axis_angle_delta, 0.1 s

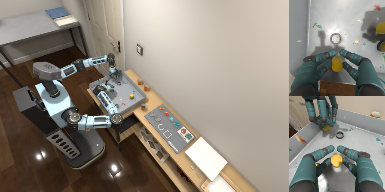R 487 19 79, 69 37 -62, 48 -88 0, 4, tips 19 -13 128, 19 8 126, -19 20 131, -19 -21 130. L 595 113 72, 2 -17 -98, -99 -14 1, 6, tips 19 13 128, 19 -9 127, -19 -20 131, -19 21 131. Base. Camera 91 -847 1174, 43 43 -79, 78 -63 8

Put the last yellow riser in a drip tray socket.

right position: -2.0 -6.6 0.1; rotation: 0.00 0.00 1.00 11.3; gripper: 0.4; thumb: 0.0 0.0 0.0; index: 0.0 -0.1 0.0; middle: 0.0 -1.4 -0.5; ring: 0.0 1.3 -0.4
left position: 0.7 -1.9 0.1; rotation: 0.00 -0.03 1.00 15.3; gripper: 0.5; thumb: 0.0 0.0 0.0; index: 0.0 0.0 0.0; middle: 0.0 1.3 -0.4; ring: 0.0 -1.3 -0.4
base: 0.0 0.0 0.0
